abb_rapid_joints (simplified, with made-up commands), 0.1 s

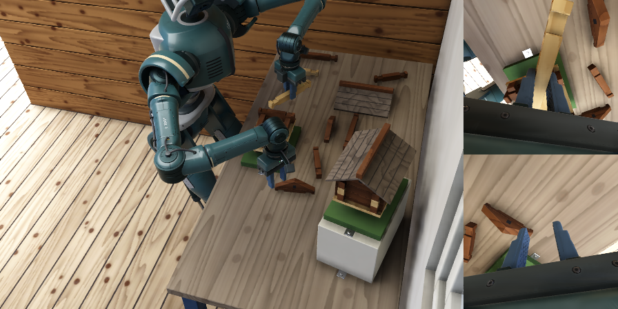R joints 75 57 -75 107 -97 94 74, 441 -267 127, 0 0 -100, -43 -90 0, 36. L joints 103 33 -101 126 -83 81 -25, 329 87 162, 0 0 -100, 90 -44 0, 17. Torso joints 381. Base. Camera 924 -1248 1359, -38 59 -71, 88 47 -8
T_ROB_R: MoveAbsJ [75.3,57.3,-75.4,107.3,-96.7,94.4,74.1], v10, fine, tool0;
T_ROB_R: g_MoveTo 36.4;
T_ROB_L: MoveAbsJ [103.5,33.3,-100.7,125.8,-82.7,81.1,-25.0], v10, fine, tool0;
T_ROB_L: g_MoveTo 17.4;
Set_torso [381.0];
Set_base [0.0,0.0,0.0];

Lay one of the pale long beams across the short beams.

T_ROB_R: MoveAbsJ [74.5,57.9,-75.4,105.3,-97.6,92.9,74.1], v150, fine, tool0;
T_ROB_L: MoveAbsJ [103.4,26.8,-99.7,121.1,-81.7,80.7,-13.7], v300, fine, tool0;
T_ROB_L: g_MoveTo 0.4;
Set_base [0.1,0.0,0.0];
